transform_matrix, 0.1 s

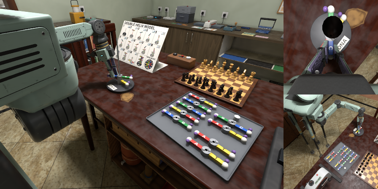R 694 239 76, 8 -25 -97, -95 -30 0, 13. Base. Camera 107 -290 461, 72 42 -56, 51 -86 1
matrix: 0.293 -0.953 0.077 0.694 -0.921 -0.303 -0.246 0.239 0.258 0.001 -0.966 0.076; gripper: 0.013
base: 0.000 0.000 0.000

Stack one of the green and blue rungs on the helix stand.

matrix: 0.293 -0.953 0.077 0.694 -0.921 -0.303 -0.245 0.239 0.257 0.001 -0.966 0.075; gripper: 0.026
